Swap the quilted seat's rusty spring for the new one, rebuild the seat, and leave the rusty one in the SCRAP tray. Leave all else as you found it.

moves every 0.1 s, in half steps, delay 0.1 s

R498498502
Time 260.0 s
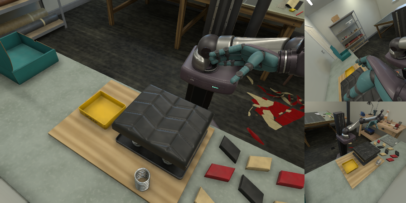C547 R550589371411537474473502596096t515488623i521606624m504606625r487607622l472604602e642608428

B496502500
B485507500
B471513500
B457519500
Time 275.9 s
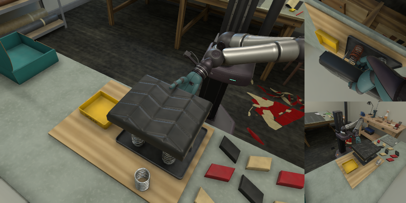C547 R515636394429476434482597484045t515520624i521580625m505580625r487580622l473576609e644610428

R392482587494500502500e374480448
R392488591e364482454
R392492591e355482464
R394498593t505543483e351484473
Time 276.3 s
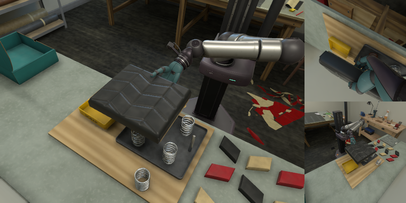C547 R497634409429476434482597484045t515520624i521580625m505580625r487580622l473576609e622606421

R394502595e346488485
R398508598e346492495
R400512600494500502500e346496505
R402516600r501493499e347502515
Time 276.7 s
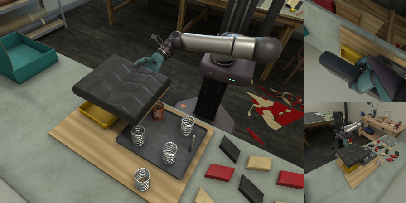C547 R479635425429475434482597484045t516520624i521580625m505580625r487580622l473576609e595604419

R403520602e349508525
R405524602e352516534
R407526602r500493499e358520542
R409530602494500502500e364524550
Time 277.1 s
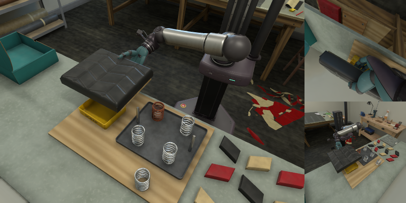C547 R463639442429475434482597483045t516520624i521580625m505580625r488580622l473576609e570606425

R411532602e369530558
R413534602l501497500e375534567
R414536600e383538573
R414540600e391542577
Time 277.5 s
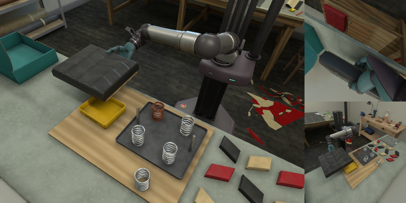C547 R447646460429474434481597482045t516520624i521580625m505580625r488580622l473576609e548612436

R416544598l500496500e398544584
R418548599e404550590
R420552593t505543482e414552592
R430558579494502502500l500497500e430554581
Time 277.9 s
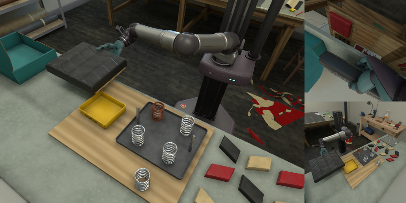C547 R433654477429474434481597482045t516520624i521580625m505580625r488579621l473576609e531621451

R447560560e447538572
R470554535e468518551
R487540515e483506531
R498528504e491504516
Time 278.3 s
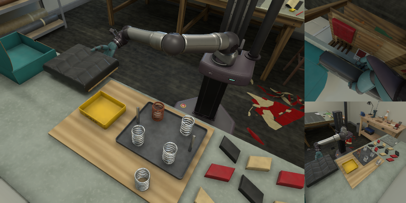C547 R424664486429474435481597482045t516520624i521580625m505580625r488579621l473576609e525626460

R502522500t503534489i499480496m500488498r500495499l500498500
R502514500t501512498i499493500m500496500r500498500l500499500
R502506500496500502500t500499500i500501500m500501500r500501500l500501500
Rt500497500i500503500m500503500r500503500l500503500
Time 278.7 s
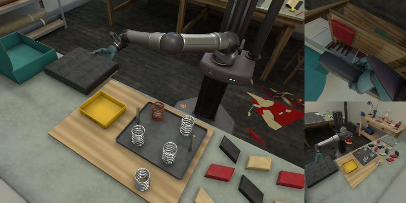C547 R423668487429473435481596482047t515519625i521580626m505581625r488580621l473576609e524627462

Rt501496500i500505500m500505500r500505500l500504500
Rt500488499i500509500m500509500r500509500l500510500
R504500500t500490499i500505500m500505500r500504500
Rt499495500i500499500m500499500r500499500l500505500
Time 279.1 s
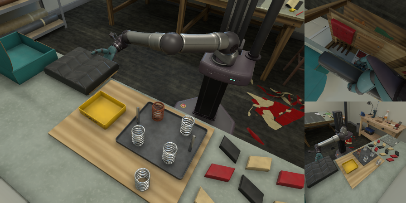C547 R423669487429472435480596480063t516510624i521588626m504588625r488587622l473585609e524627462

Ri500496500m500495500r500497500
Rt500502500
hold
Rt500501500i500499500
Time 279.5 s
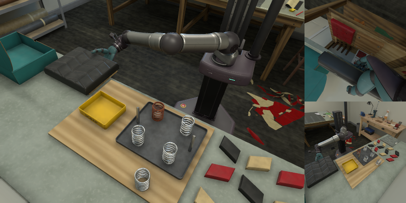C547 R424669487429472435481596480060t515509624i521584626m505584625r488585622l473587609e524627462

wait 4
R504496500
hold
hold
hold
R513498519t500494500i500506500m499506500r500506500l500502500
R526498537l500503500
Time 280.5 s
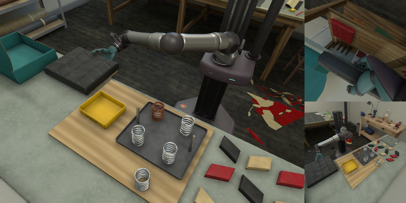C547 R424668487429472435481596480061t515509624i521585626m504584625r488585622l473587609e524626462

R545496564506498502500m500505500e491498522
R559492575510496506500l500503499e491496524
R571486573518494511500e495480524
R580480558523490513500e503468512
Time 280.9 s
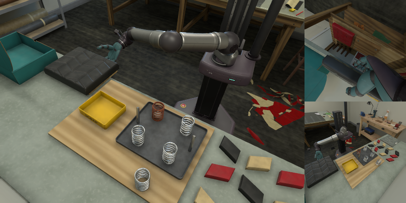C547 R433668498431474433478596485072t515503624i521590626m504590625r488591622l473591609e523625465

R587472532529488515500e514458495
R590468504533486517500e527450475
R591462474535486520500
R590460452539484520500
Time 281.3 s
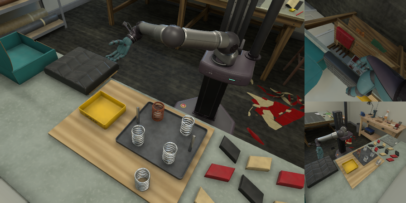C547 R448663500438481424470595501072t515503624i521590626m504590625r488591622l473590609e527617463

R585460434541484520500e562472413
R579462421541484522500e570482405
R574462415539484522500e578490401
R570464413539484522500e586494402
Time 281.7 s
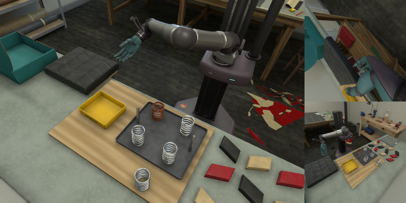C547 R462658487447494416458588520072t515503624i521590626m504590625r488591622l473590609e538613447

R568464411539484522500e596500404
R566466409541484522500e604508406
R564468405539484522500e614516409
R564468405539484522500e620522415
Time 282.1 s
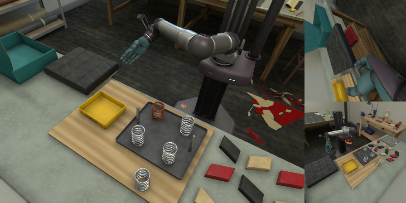C547 R473653471454509411445576536072t515503624i521590626m504590625r488591622l473590609e555614430

R562470403539484522500e628530421
R562470403539484522500e633540428
R562472401541484520500e637548440
R562472401539484520500e640556448
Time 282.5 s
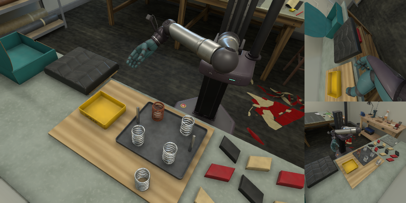C547 R484648454461525412433558546072t515503624i521590626m504590625r488591622l473590609e577620417

R562474401539484522500e640564460
R562474401539484522500e637570472
R562476401539484522500e635576482
R562476401539484522500e626580493
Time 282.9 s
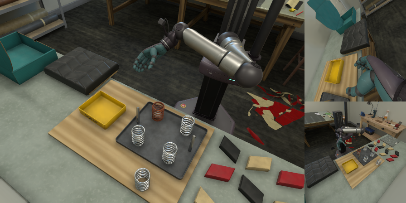C547 R495645437465542416423538551072t515503624i521590626m504590625r488591622l473590609e601631410

R562478399539484522500e618576505
R560478401539484522500e606578511
R558480404537486520500e591570518
R554484410533486517500e575564519
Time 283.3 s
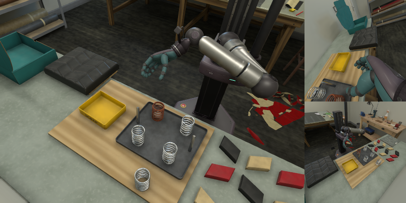C547 R505642420466557425415516550072t515503624i521590626m504590625r488591622l473590609e620645411

R552490408527488515500e567556523
R548496408523490513500e559556523
R536506419516494509500e543544520
R521514439e523538513
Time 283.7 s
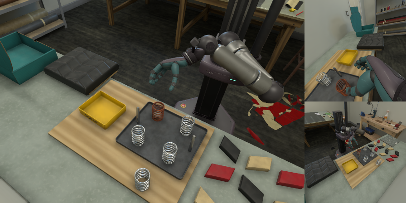C547 R513641405465565432411501546072t515503624i521590626m504590625r488591622l473590609e631654415

R505516466e510522506
hold
hold
R500500502500498500500
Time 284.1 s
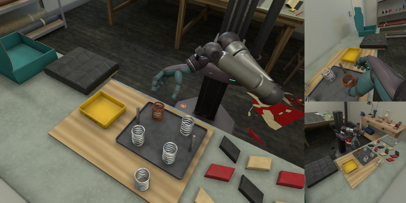C547 R514643400465566433411500546072t515503624i521590626m504590625r488591622l473590609e632657416

hold
hold
R494516492t500501500r500497500l499499500
R489534479t500510500i500496500m500498500r500494500l499497500
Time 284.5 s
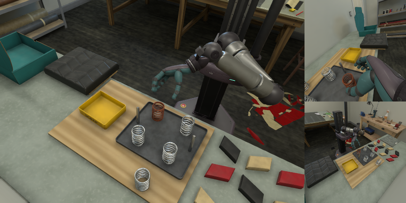C547 R514644400466566433411500545072t515503624i521590626m504590625r488590622l473590609e632657416

R483554467t500505500m500495500r500496500l499497500e496540506
R481560465t500505500i500496500r500496500l499499499e494542506
R481556469i500496500m500495500l499501499e494542506
R485544475t500516499i500493500l499503498e496530506
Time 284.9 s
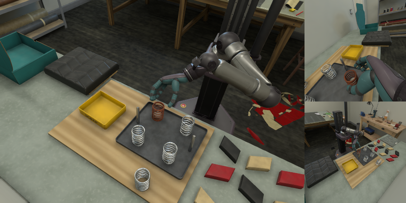C547 R511653394466566433411500545060t515510624i521585626m504585625r488585622l473583611e632663417

R491528486t499500500i500498500
Rt500497500l499503499
Rt500492500l499504499
Rt500504500i500494500m500494500r500494500l499502498
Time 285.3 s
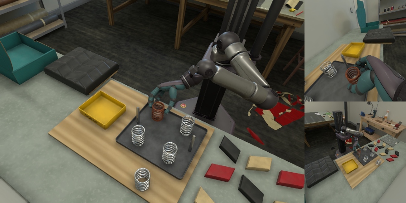C547 R510657391466566433411500545057t515511624i521583626m504583625r488584622l473583611e631666417

Rt500505500i500489500m500489500r500489500l499496498
Rt500504500i500498500m500499500r500494500
Rt501517498i500494499m500498499r500496500l500495499
Rt503532492i499486497m500494498
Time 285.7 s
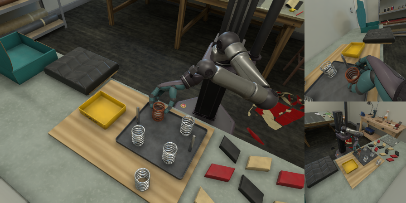C547 R510657392466566433411500545046t515518624i521577626m504578625r488576622l473578609e631666417

Rt504541485i499479495m500489497
R498496502t504537486i499477494
R498480502t504539485i500473493m500484496r500496500l500495500
R498462502t504537486i500472493
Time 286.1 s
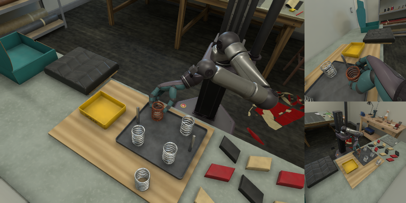C547 R510657391466566433411500545041t515522624i521579625m504578625r488575622l473577609e631666417

R500450502t503535487i499473493m501485496e492470490
R500450504t503532489i499479495m501487497e490472490
R500466504t502527492i499482497m501488498
Rt501523494i500484497m500490498
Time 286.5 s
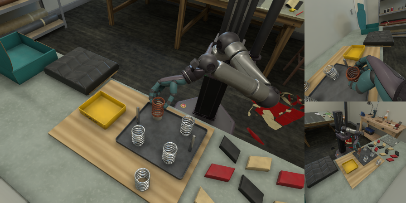C547 R510649391466566433411500545042t515521624i521578625m504578625r488571622l473572609e630660415

Rt501520495i500485498
R498498502t501518496i500487498m500491498
Rt501517496i499486498
R496496502500502500500m500492498
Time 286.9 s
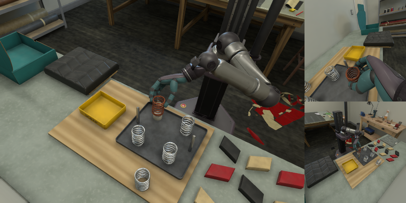C547 R510648391466566433411500545042t515520624i521577626m504577626r488571622l473572609e630660415

R484484505t501521495i499485497
R466470509500506500500t502525494i500484497m501491498
R431464515502512498500t502527493i500483497e437466477
R399468520504518498500e409466472
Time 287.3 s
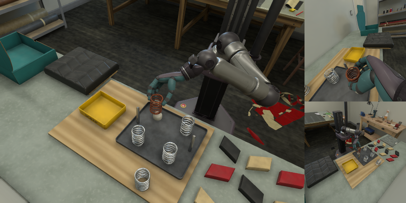C547 R505644392464566434412500548042t515520624i521577626m504577625r488571622l473572609e625656413

R373480520506522498500e389470473
R363492518504522498500t502526493e381478481
R361500512504522498500e378484489
R362510508502522498500e378492497
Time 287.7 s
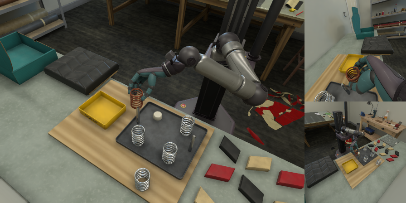C547 R482642395457569441419500559042t514520624i522577626m504577626r488571622l473572609e605651410

R362522500500520500500t503525494i499484497e384496503
R364524492500516502500e387494509
R374530487e395502515
R389536483498504502500e407502518
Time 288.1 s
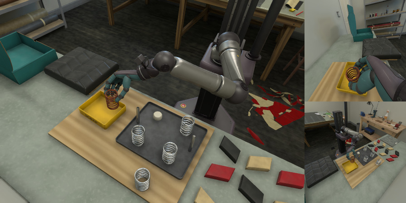C547 R459646395452569447425499567042t515520624i521577626m504577626r488571622l473572609e586650411

R423542487t503523494i499485497m500491498e437512515
R456544492e466520511
R486540495
R498536500t502518496i500488498m500494498
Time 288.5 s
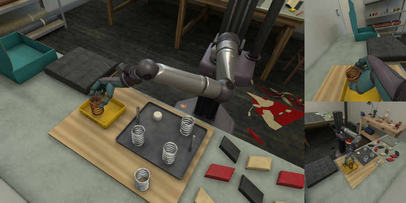C547 R448654393451569446426500567042t515520624i521577626m504577626r488571622l473572609e577653413

R502524500t500506499i500496499m500498499
R502512502t500499500i500501500m500501500r500501500l500501500
Rt500497500i500503500m500503500r500504500l500504500
Rt500495500i500505500m500505500r500506500l500506500
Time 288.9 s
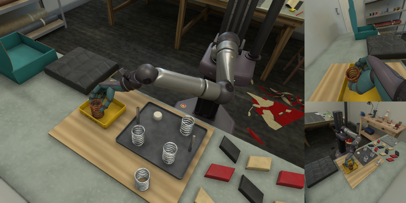C547 R448657393451568446426499567046t515517624i521579626m504578625r488572622l473574609e578655413

Rt500488500i500510500m500510500r500514500l500514500
Rt500491500i500506500m500506500r500511500
Rt500495500i500502500m500502500
hold
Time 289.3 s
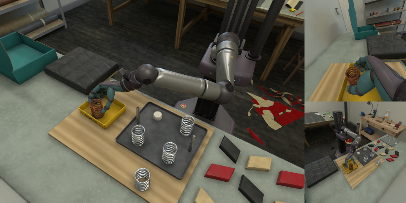C547 R448657393451569446426499567063t515508624i521586626m504586625r488585622l473588609e578655413

hold
Rl499500500
hold
R498500502
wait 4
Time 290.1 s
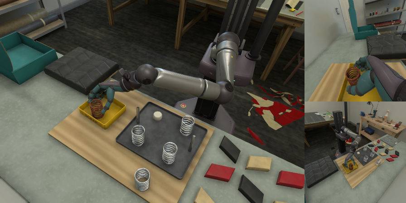C547 R448657393451569446426500567063t515508625i521586626m504585625r488585622l472588609e578655413

R510480510t500495500i500505500m500505500r500505500l501502500
R521458517e514482495
R541434514500498500500r500504500e524474491
R558426497500496500500t500499500l500503499e534474489
R574432463498484500500e553474488
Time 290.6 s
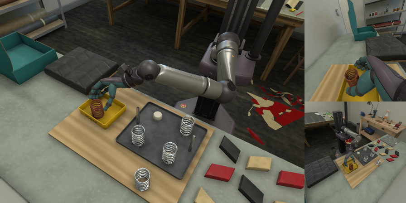C547 R452650395451569446425500567072t515503625i521590626m504590625r488590622l473590609e581651412

R583448434496472502500e563470487
R584468410496462502500
R583482397496456502500
R579488391496454502500
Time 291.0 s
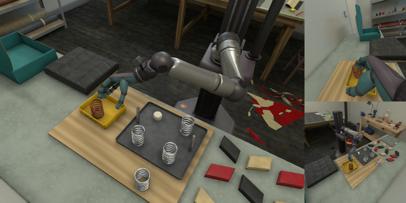C547 R466642383460567438416500554072t515503625i521590626m504590625r488590622l473593608e592646410

R577490389494454502500e538492496
R577490387494454502500e526498497
R575490387494456502500e520502499
R575490387494462500500e520494499
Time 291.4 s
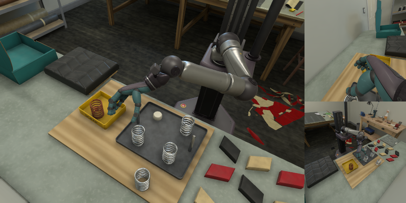C547 R480640362478565427404500529072t515503625i521590626m504590625r488590622l473593608e598644409

R575494387494470500500e522494499
R571502387496482500500e520502499
R561514393e516508499
R542524412e504518500
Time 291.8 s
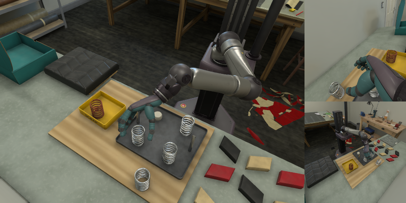C547 R493640342490563423401500513072t515503625i521590626m504590625r488590622l473593608e602644409

R523528439e498516500
R507522468
hold
hold
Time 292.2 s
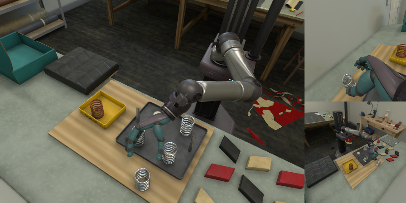C547 R497644332490563423401500513072t515503625i521590626m504590625r488590622l473593608e602646409

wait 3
R498498504
hold
hold
R496516490t500504500i500499500m500499500r500497500l500497501
R497536476t501516500i500493500m500496500r500495500l500495501
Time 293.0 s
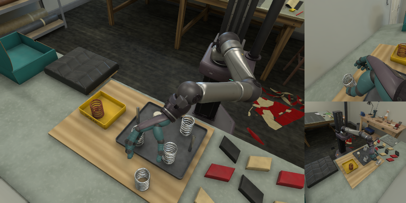C547 R496645331490563423401500513071t515504625i521590626m504590625r488590622l473592608e601646409

R496554464t500504500i500496500m500495500l500494501
R496558460t500502500i500496500m500495500r500496500e478528501
R496552464t500505499i500497500m500498500e478530503
R495544472t501520497i500490499m500496499
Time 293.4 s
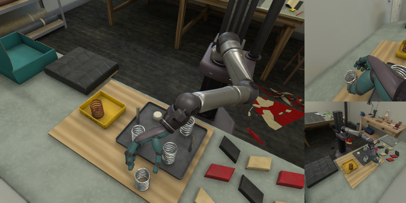C547 R496653325490563423401500513059t515511625i521585626m504585625r488585622l473586609e600649409

R497526484t500503500i500497500m500498500
R498512494t499491500i500502500m500499500
R498504500t499487500
Rt500502500i500495500m500494500r500494500l499494500
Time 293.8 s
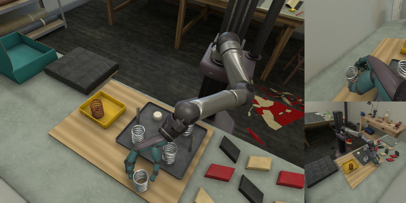C547 R495658322490563423401500513054t515514624i521582625m504583625r488584622l473586609e597652410

Rt500505500i500490500m500490500r500489500l499489500
Rt500502500i500497500m500499500r500494500l500494500
Rt500509499i500498499m500501499r500498500
Rt502525495i499491498m500498499l500501500
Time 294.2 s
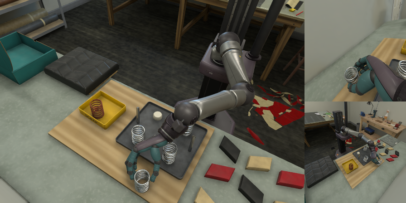C547 R495658322490563423401500513048t515516624i521577625m504578625r488576622l473578609e597652410

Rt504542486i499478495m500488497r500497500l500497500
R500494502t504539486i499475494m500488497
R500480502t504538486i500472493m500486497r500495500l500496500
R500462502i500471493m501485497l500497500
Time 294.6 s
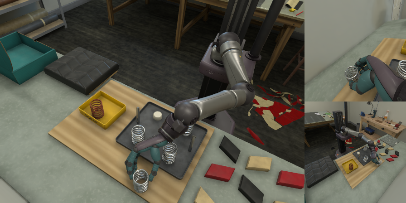C547 R495657322490563423401500513040t514523624i521579625m503576625r488573622l473575609e597652410

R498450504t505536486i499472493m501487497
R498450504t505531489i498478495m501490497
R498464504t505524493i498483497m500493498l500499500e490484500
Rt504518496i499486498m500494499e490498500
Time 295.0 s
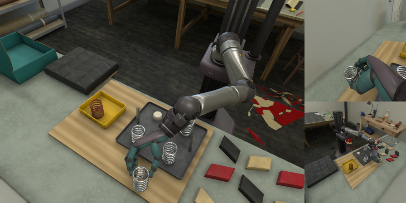C547 R495650322490563423401500513038t514523624i522577625m504575625r488571622l473573609e596648410

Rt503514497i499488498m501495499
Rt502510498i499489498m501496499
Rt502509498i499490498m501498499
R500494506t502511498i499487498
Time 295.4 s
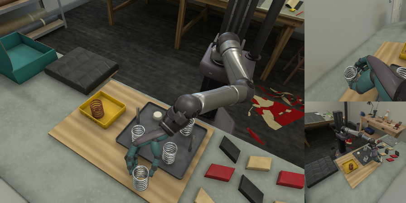C547 R495649322490563423401500513039t515521624i521577625m504574625r488571622l473572609e596648410

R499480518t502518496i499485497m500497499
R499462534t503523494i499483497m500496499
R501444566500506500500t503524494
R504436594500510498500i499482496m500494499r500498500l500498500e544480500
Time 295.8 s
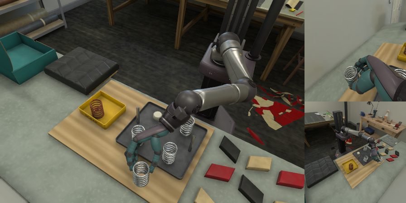C547 R495644326490563423401500514039t515522624i521577625m504574624r488571622l473572609e598645409

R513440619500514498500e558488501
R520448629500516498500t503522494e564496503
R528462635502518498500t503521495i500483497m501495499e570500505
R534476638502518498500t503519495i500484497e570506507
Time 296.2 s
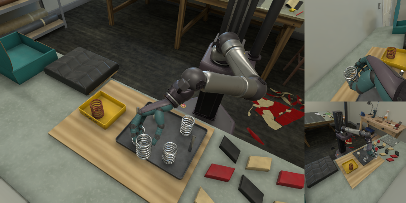C547 R498635347483563424403501523039t515522624i521577625m504573625r488569622l473571609e609644410

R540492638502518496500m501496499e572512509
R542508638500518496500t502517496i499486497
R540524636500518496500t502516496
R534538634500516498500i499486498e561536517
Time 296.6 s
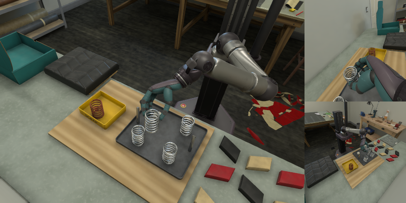C547 R504635367477563426405503531039t515522624i521577625m504573625r488569622l473571609e618645411

R527556625502512498500i500486498e547546516
R519566615t502518496e533554513
R510564587t502519496i500485497
R503554560
